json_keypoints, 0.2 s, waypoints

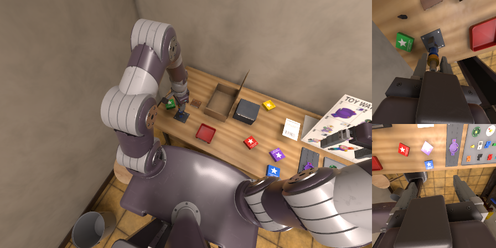R 307 -410 1152, 0 0 -100, 0 -100 0, 94. L 402 204 935, 0 0 -100, -63 -78 0, 36. Base. Head 20 64. Camera -1 21 1628, 40 15 -90, 35 -94 0
{"right": {"points": [307.1, -409.6, 1271.7, 306.8, -352.5, 1151.7, 306.8, -466.5, 1151.6]}, "left": {"points": [402.0, 203.5, 1055.1, 384.2, 182.1, 935.1, 418.9, 225.4, 935.1]}, "base": [0.0, 0.0, 0.000], "head": [0.357, 1.125]}

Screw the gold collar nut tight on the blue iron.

{"right": {"points": [306.9, -409.5, 1271.8, 306.7, -352.4, 1151.8, 306.7, -466.4, 1151.7]}, "left": {"points": [402.1, 203.8, 1055.4, 397.8, 176.4, 935.4, 405.0, 231.4, 935.4]}, "base": [0.0, -0.1, 0.000], "head": [0.354, 1.124]}
